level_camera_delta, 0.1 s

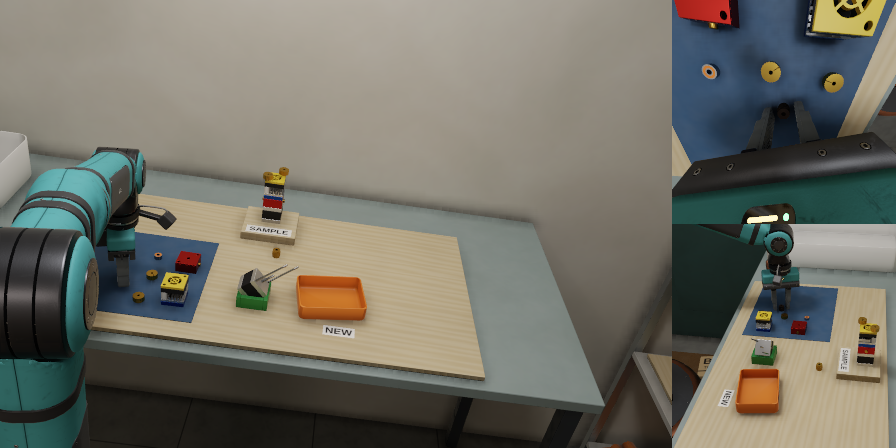R -304 801 1003, 0 100 0, 27 0 -96, 29. Camera 1652, 7 53 84, 99 -13 0

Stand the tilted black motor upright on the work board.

R500488500
